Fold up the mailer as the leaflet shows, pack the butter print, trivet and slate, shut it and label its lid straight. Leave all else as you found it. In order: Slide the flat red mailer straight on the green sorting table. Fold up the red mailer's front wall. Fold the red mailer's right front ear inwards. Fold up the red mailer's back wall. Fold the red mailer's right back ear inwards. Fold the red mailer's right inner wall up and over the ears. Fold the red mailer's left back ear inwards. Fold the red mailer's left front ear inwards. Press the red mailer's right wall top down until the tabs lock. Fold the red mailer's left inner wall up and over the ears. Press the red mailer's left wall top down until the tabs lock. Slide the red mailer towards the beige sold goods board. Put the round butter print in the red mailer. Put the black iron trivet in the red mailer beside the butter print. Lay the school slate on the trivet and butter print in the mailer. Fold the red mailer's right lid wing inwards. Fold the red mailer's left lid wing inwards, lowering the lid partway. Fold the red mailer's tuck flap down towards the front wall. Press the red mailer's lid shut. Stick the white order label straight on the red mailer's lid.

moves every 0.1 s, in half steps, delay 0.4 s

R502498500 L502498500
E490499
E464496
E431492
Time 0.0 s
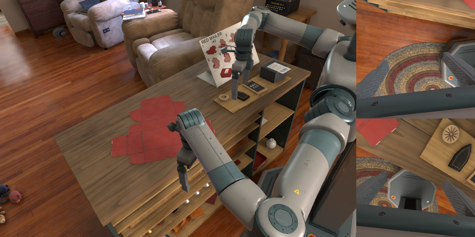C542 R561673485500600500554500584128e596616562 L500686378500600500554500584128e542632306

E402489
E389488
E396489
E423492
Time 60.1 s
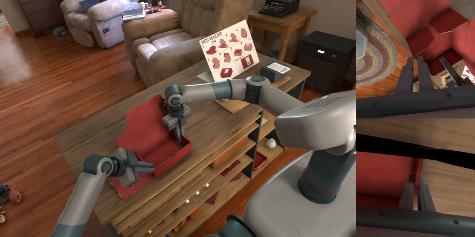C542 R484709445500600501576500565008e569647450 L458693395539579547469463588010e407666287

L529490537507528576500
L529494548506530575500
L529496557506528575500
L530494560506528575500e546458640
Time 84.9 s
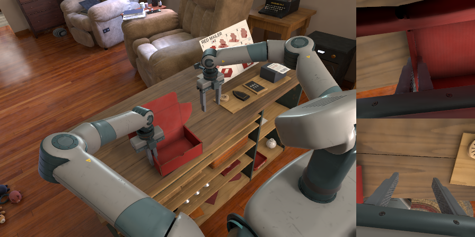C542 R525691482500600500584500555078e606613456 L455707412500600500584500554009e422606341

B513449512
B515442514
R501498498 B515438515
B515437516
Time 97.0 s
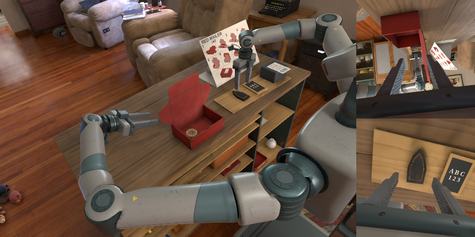C542 R573697526500600500578500563079e655617508 L459666439569545556437500578051e446637322

hold
hold
hold
hold
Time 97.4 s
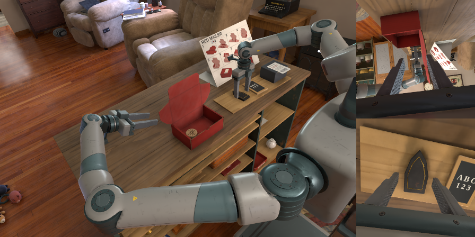C542 R573709526500600500579500562079e654621509 L459666439569545556437500578051e446637322

R500498500500500500460
R500498500500500500460
R501498498500500500460
R501498498500500500490
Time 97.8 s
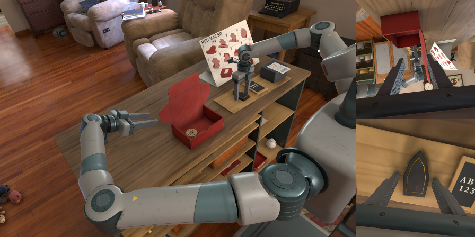C542 R573712526500600500579500562079e654623509 L459666439569545556437500578051e446637322

R501498498500500500490
R503498499500500500490
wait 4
R501452498
R500406496
R489370484e499436490
R476366462
R454398433
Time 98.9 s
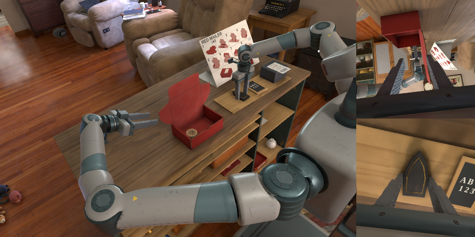C542 R573712526500600500579500562057e654623509 L459666439569545556437500578051e446637322

R434436407500498500500
R421470390
R413486384e413478495
R411494383e403480491
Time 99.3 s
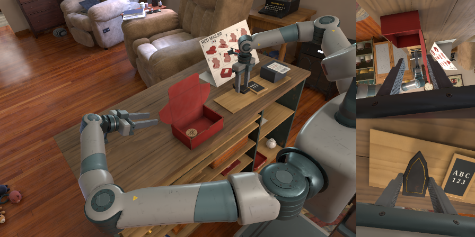C542 R571694523500600500579500561057e653613508 L459666439569545556437500578051e446637322

R405494386e392482487
R400496390499498502500e385488483
R394496396e377490476
R391498401e374492470
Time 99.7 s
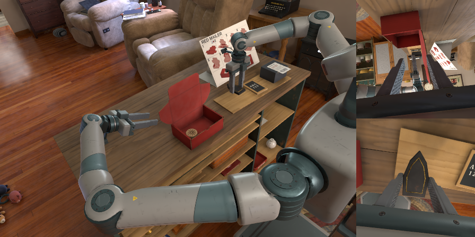C542 R558689507501600500578499562057e641608507 L459666439569545556437500578051e446637322

R390498403
R392502404
R395512406
R411544422
